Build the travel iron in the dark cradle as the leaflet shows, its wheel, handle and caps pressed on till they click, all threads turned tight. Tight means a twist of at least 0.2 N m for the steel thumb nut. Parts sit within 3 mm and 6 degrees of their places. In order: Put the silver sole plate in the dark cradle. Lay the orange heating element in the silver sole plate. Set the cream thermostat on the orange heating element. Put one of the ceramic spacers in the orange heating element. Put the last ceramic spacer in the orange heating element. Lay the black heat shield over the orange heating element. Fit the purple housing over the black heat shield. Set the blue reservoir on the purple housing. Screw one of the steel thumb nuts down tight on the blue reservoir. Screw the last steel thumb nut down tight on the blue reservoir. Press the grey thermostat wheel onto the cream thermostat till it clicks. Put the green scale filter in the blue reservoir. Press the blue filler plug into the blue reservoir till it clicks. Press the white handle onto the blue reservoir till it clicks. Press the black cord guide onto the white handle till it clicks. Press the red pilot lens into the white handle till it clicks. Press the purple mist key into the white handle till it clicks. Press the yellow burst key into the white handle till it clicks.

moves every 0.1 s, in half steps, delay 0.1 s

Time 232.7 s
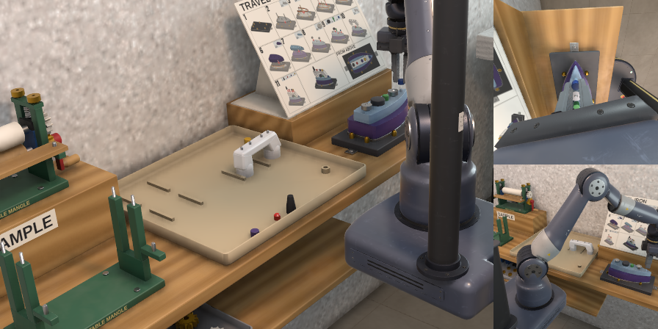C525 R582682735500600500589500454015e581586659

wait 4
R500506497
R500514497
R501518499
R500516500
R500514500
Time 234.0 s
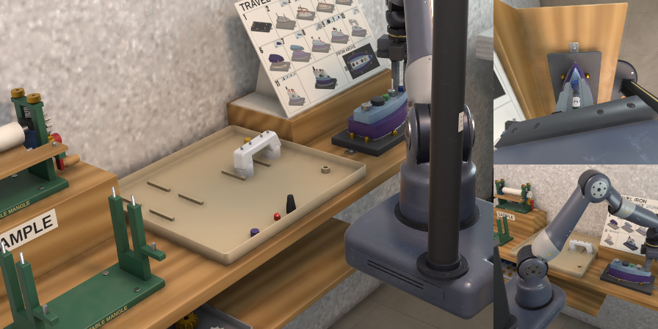C525 R582687735500600500589500454015e581587661

R500506497
R500512497
R500516497
R500522497
R500526497
R500530497
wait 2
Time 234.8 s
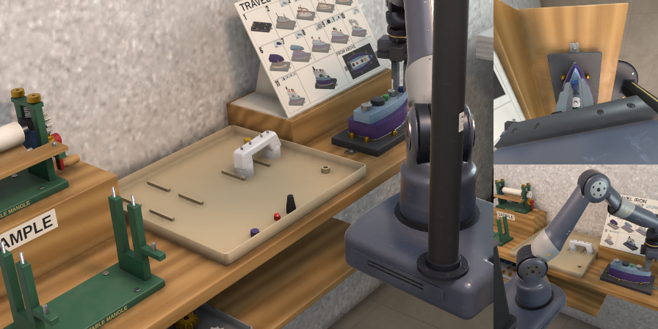C525 R582687735500600501589501454015e581587661

R500522497
R500514497
R500504497
R500498497
R500496497
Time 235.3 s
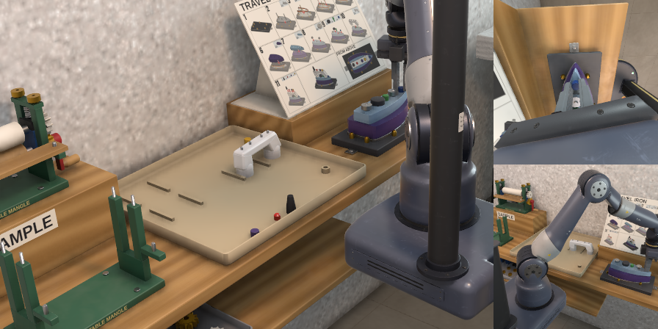C525 R582687735500600500589501454015e581587661

hold
hold
R500496497499500499513
hold
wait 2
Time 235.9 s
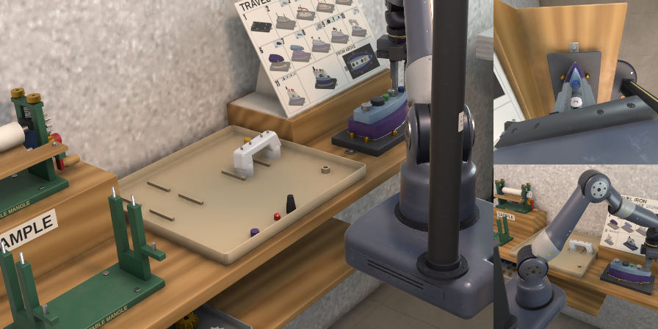C525 R582687735500600500589500454025e581587661

R500492500
R500480500
R493472490500500500521
R478472476
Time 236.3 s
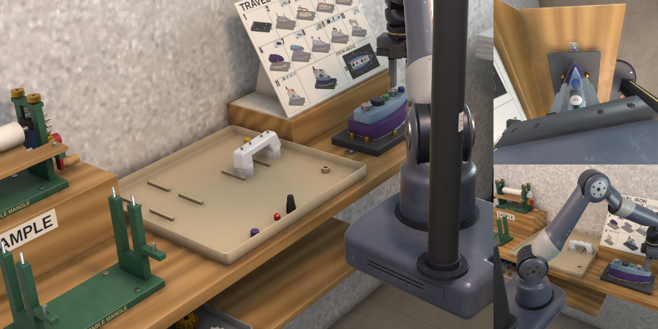C525 R582685735500600500589500454028e581587660

R464478459
R448490444
R441498437
R444502440
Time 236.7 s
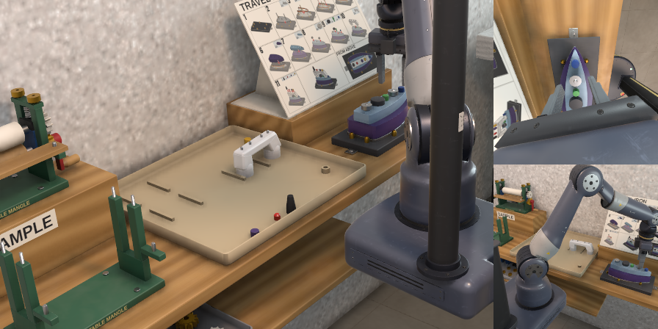C525 R574681727500600500589499454049e577581653

R458508454
R476518473
R490526487
R497528494
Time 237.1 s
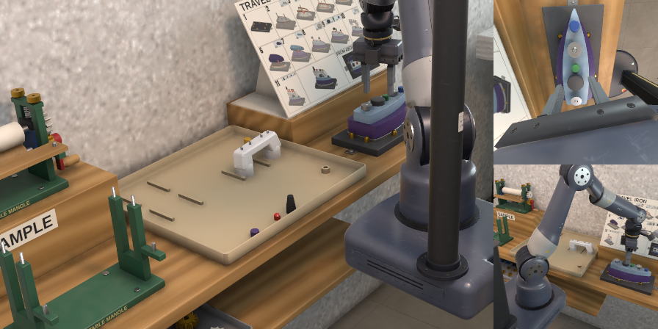C525 R565683717501600500589499454049e574578647

R499520499
R500508500
hold
R501498499501500501473
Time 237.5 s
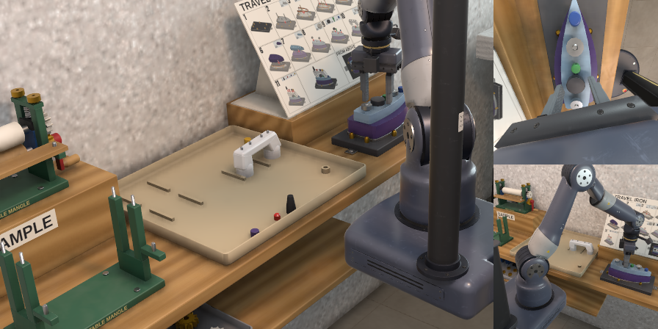C525 R564687716500600499589499454049e574579648

hold
hold
R500500500
hold
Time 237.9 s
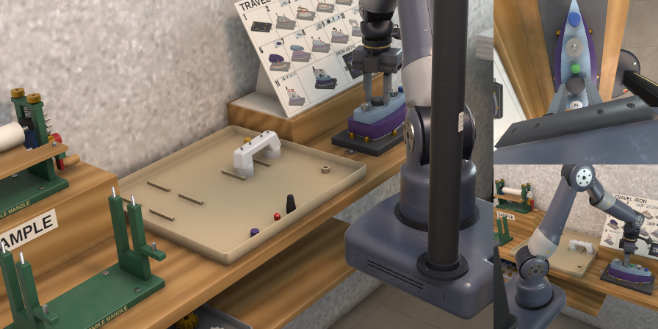C525 R565687716500600500589500454035e574579648

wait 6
R500502500
hold
hold
R500500500
R500498500
R500496500
hold
R501496499
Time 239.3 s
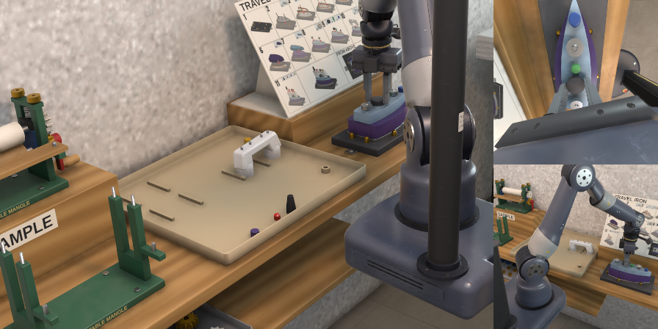C525 R565687717500600500589500454034e574579648

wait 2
R500498500
hold
R500500500
R500502500
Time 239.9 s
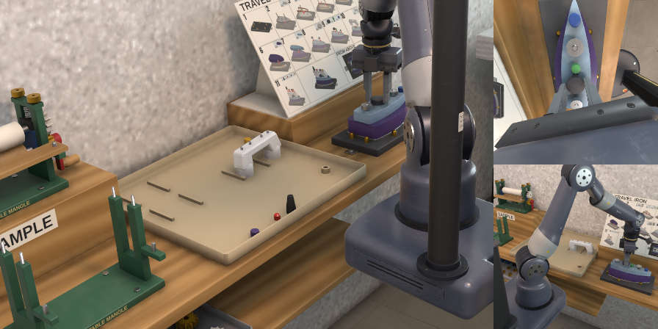C525 R565686717500600500589500454034e574579648

R500504500500500500512
hold
hold
hold
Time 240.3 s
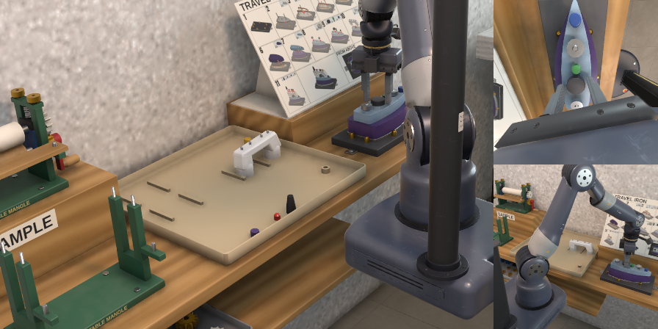C525 R564687717500600500589500454046e574579649

R501490499
R500476497
R494466489
R486466475500502500500
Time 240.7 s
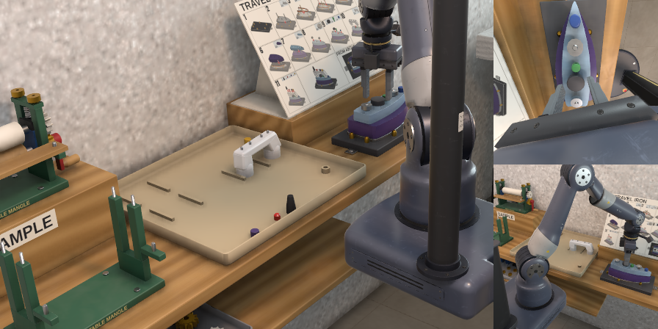C525 R564684716500600500589500454046e574578647

R480476466500502500497
R478490465500502500500
R474498461500502500500
R465502452500502500500
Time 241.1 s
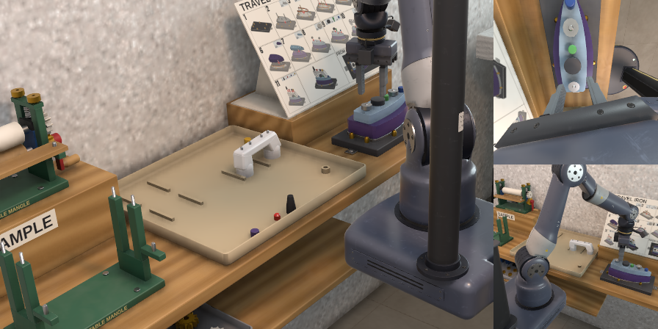C525 R560680709500600500588500452043e573575640

R457502447500504500500
R451502444
R454502450499502501500
R460502461499502501500
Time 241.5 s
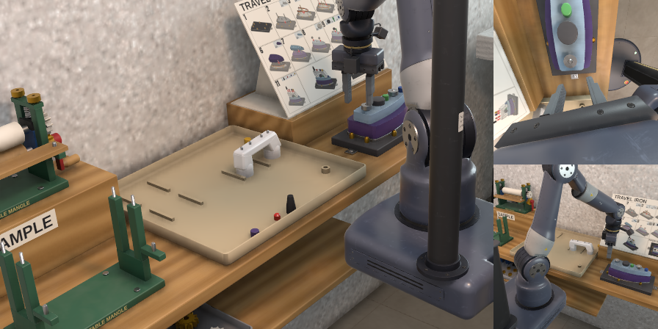C525 R550680698500600500587500451043e571572633

R453502462500504500500
R433502454500504500500
R416504452500504500500
R405504457499504501500
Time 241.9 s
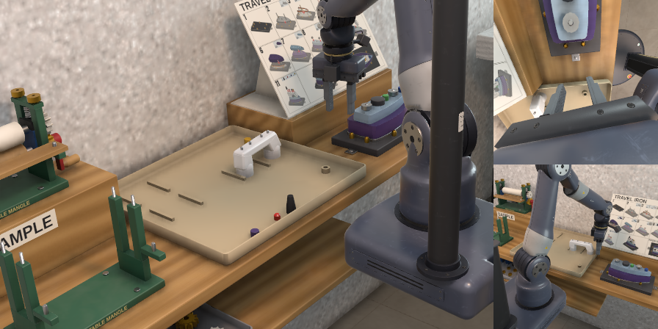C525 R537681689501600500586500448043e568571629

R409504467499504501500
R423504478
R433502488501504501500
R436502494
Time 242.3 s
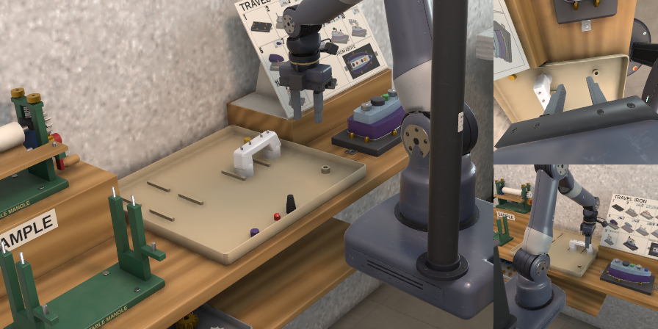C525 R519682682501600500584499446043e561572628

R438502498499502501500
R442502499499502501500
R436502502500504500500
R424502507
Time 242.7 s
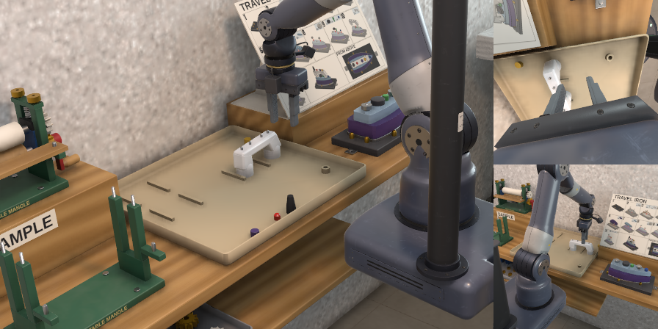C525 R506682681501600500583499444043e554575631

R424504510499502501500
R444502509500502503500
R470500505501502501500
hold
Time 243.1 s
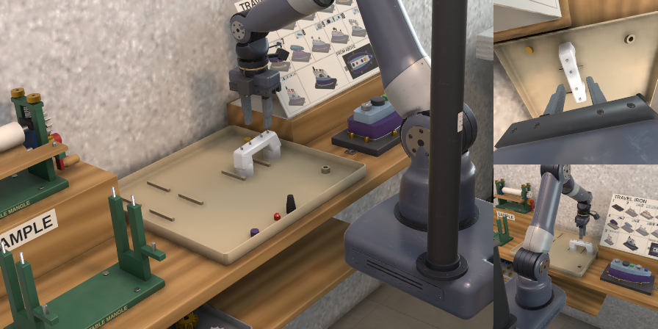C525 R491683683500600500582500442043e545580635

R500498500
hold
hold
hold
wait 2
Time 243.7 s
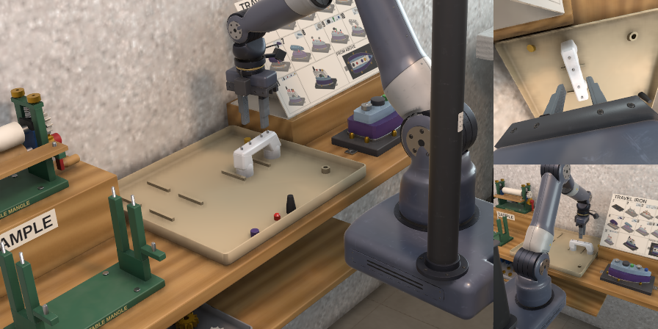C525 R491683683500600500582500442043e544580635

R503498500
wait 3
R503514500
R504530499
R503542497
R501544499
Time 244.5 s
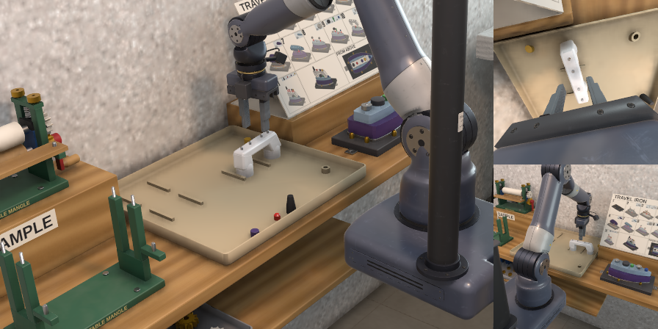C525 R491686683500600500582500442043e544581636

R501540499
R501532499
R501526499
R503520500
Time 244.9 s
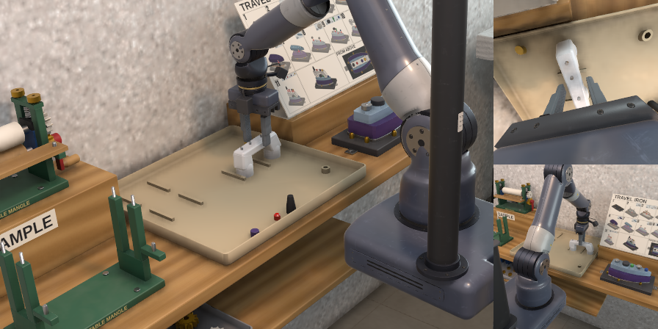C525 R491695683500600500582500442043e540584639

R503512500
hold
hold
R500498500500502500475
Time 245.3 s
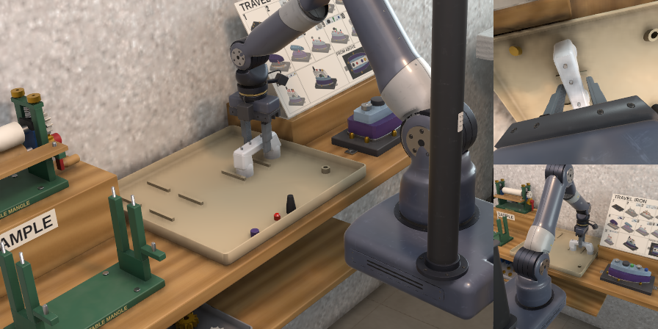C525 R491698683500600500582500442043e539585640

hold
hold
hold
hold
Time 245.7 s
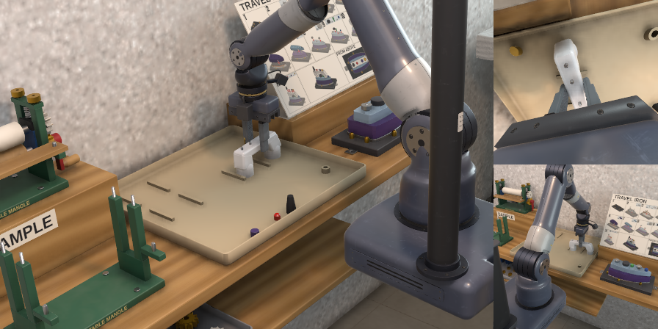C525 R491698683500600500581500442031e539585640

hold
R503482500
R503464500
R503444500
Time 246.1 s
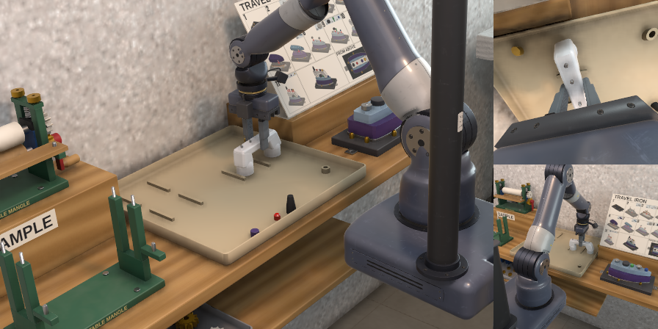C525 R491696683500600500581500442030e540584640

R501428499
R501424499
R506426497
R520436486
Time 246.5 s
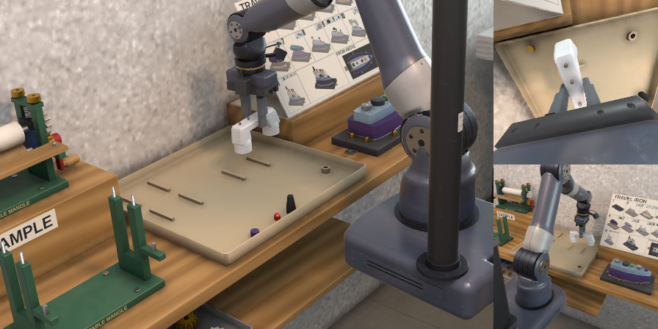C525 R491681683500600500581500442030e545580635

R538448475
R567470471500504500500
R594486475
R606494491500504500500
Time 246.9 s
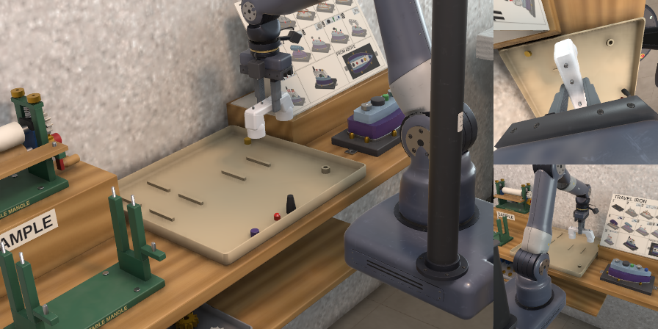C525 R502672678500600500580500440030e554574628

R608494510499504499500
R601494525499504499500
R588494533500504500500
R580494536500504500500
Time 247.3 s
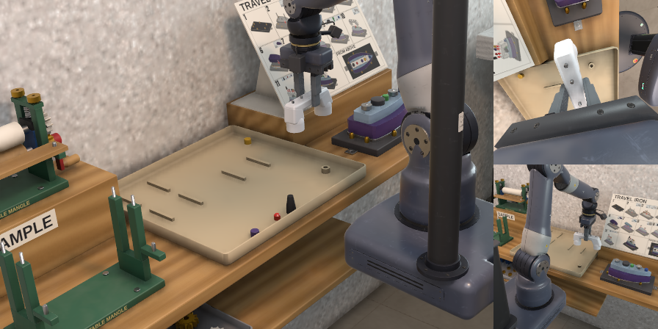C525 R524671681500600500578500438030e566570622

R571496536501504499500
R560496533
R553496532500502500500
R554496536500502500500
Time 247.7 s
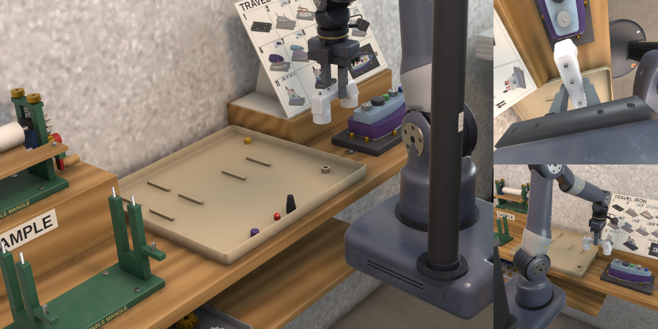C525 R538670689500600500577500436030e570569622

R559496543500504500500
R559496546
R557496550500504497500
R563494561500504497500
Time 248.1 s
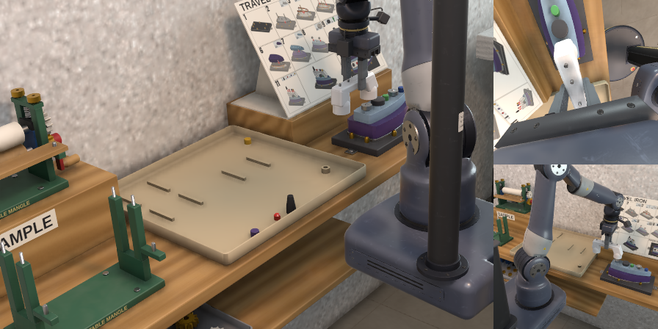C525 R551669698499600500576500435030e572570626

R566492573500504500500
R560492573500504500500
R549494567
R529506545501502499500
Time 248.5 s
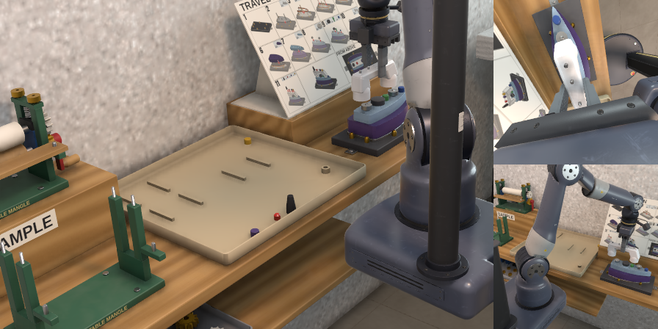C525 R564668713500600499574499432030e574573637

R513518521
R504514504
hold
hold
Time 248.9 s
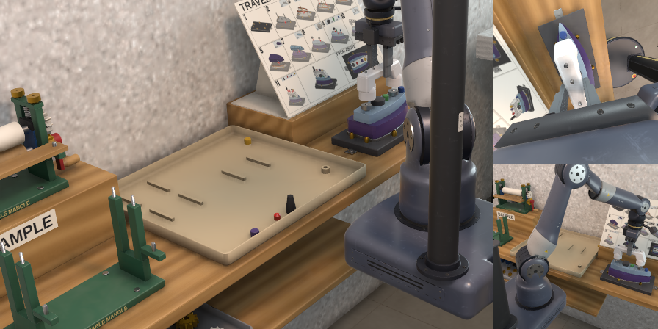C525 R567671718500600500573500432030e575576642

hold
hold
hold
R499500499
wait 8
R500506497
R500514497
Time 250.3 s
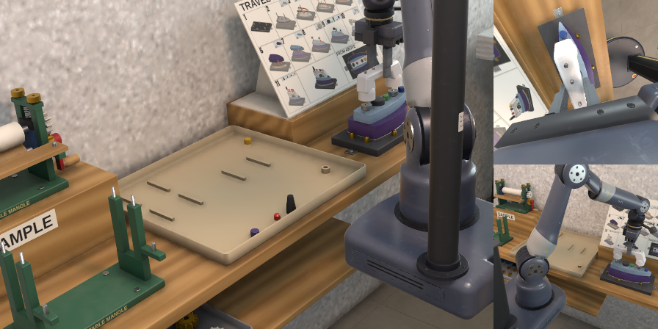C525 R566671718500600500573500432030e575576642

R500518500
R500518500
R500516497
R500516497
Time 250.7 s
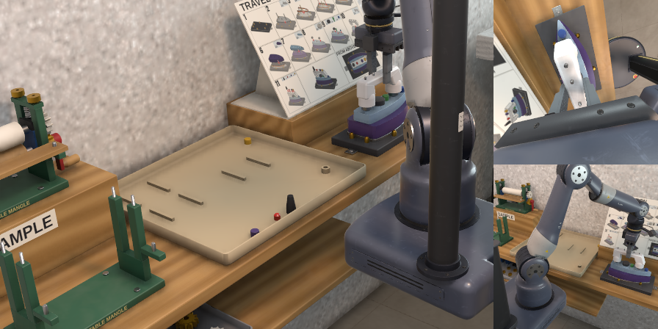C525 R566675718500600500573499432030e575576644

R500516500
R500514500
hold
hold
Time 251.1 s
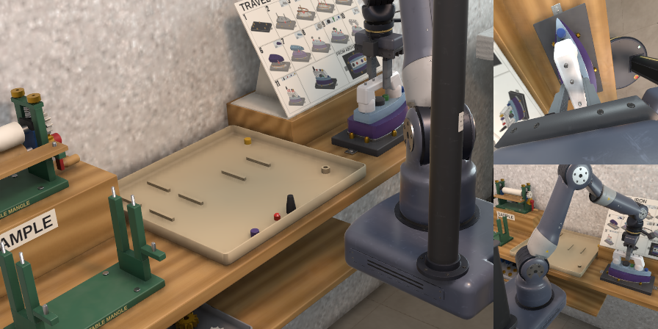C525 R566678718500600500573500432030e575577645

R501508499
R501514499
R501518499
R501524499
R500528497
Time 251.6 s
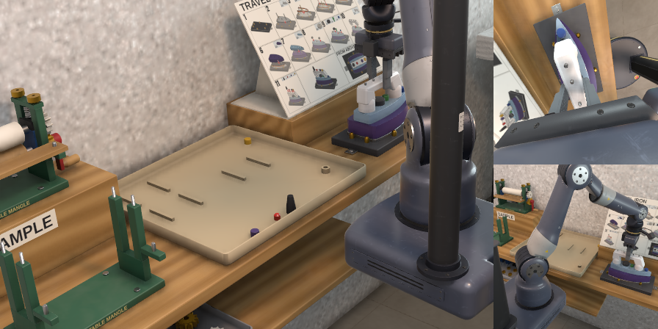C525 R566678718500600500573500432030e575577645

R500532497
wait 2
R500522497499498501500
R501514499
R500504497499496501500
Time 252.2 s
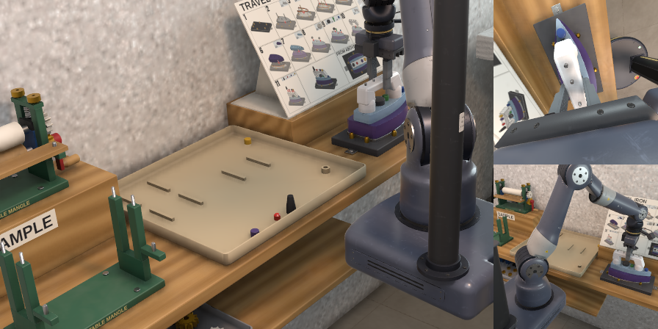C525 R566678718500600501573500432030e575577645

R500498497
R499496499
hold
hold
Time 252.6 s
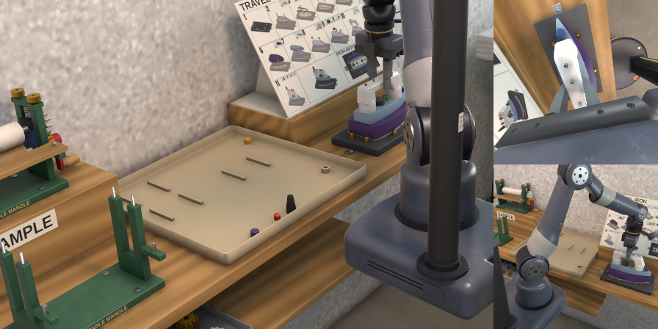C525 R566678718500600500574500433030e575577645

hold
R501496499499500501512
hold
hold
R499500499500500500500
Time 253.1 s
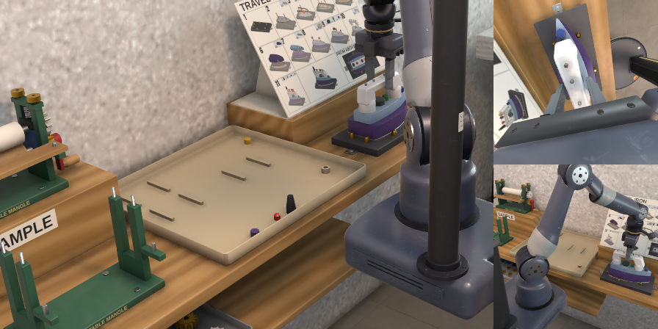C525 R566677718500600500574500433042e575577645

R500492500
R501476499
R500456497
R497436494500498500500
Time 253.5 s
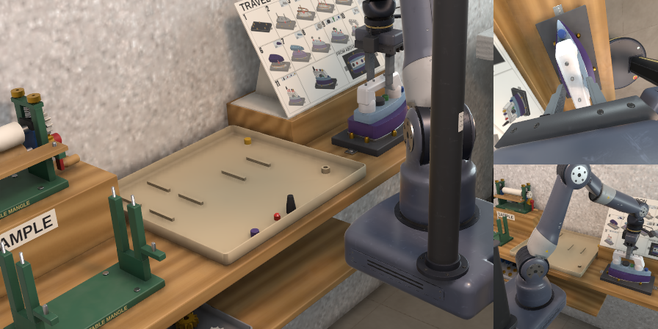C525 R566674718500600500574500433042e575577644

R488438480500494500488
R475460459500486500500
R462492438499476499500
R452514423500470500500
